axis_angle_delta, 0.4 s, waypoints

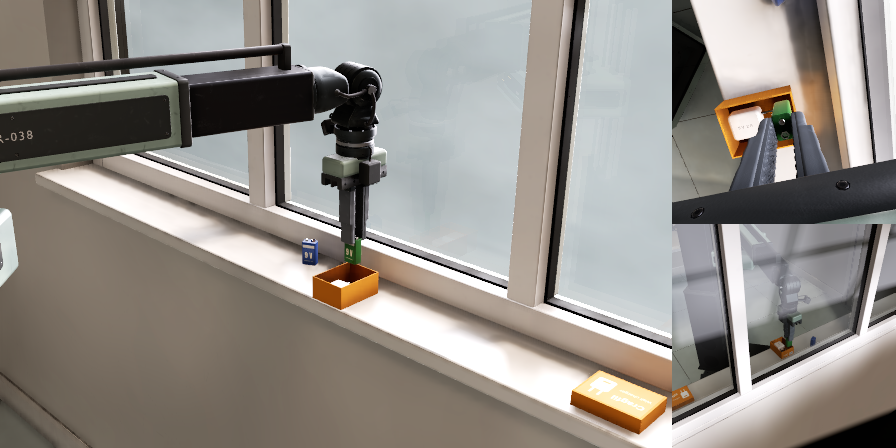R 426 -595 101, 0 0 -100, 71 -70 0, 17. Camera -920 -560 628, 94 0 -35, 0 -100 1

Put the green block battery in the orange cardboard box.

position: 0.0 0.0 -4.6; gripper: 1.1
